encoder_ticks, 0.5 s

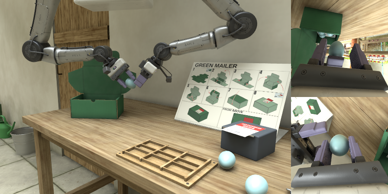R joints -4 30 -94 122 -2 -50 -96, -22 49 179, -9 67 -73, 10 -73 -68, 42. L joints -13 53 -89 129 -23 -40 15, -26 98 175, 8 -61 -79, 99 13 0, 55. Torso joints 602. Base. Camera 938 347 291, -96 -22 -18, -22 97 0
2002,2387,980,3441,2025,1476,954,42,1896,2647,1030,3521,1789,1593,2221,55,602,0,0,2048

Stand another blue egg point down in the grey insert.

1947,2497,985,3528,1938,1190,961,37,2126,2794,939,3573,1978,1632,1961,52,602,0,0,2048
